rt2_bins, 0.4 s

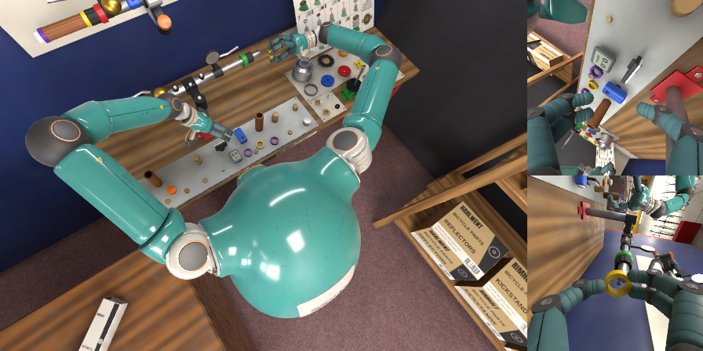R 551 -307 170, 18 98 -10, -20 13 97, 25, tips 0 -20 129, 12 23 130, -12 23 131. L 395 -10 102, -16 -49 -85, 85 37 -37, 55, tips 0 36 134, 12 -35 135, -12 -36 135. Base. Camera -67 134 932, 28 -21 -94, -54 -84 3

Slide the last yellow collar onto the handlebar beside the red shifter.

0 139 126 133 145 127 124 233 128 128 128 128 128 128 128 128 128 92 68 101 184 99 88 144 128 128 128 128 128 128 128 128 128 128 128 128
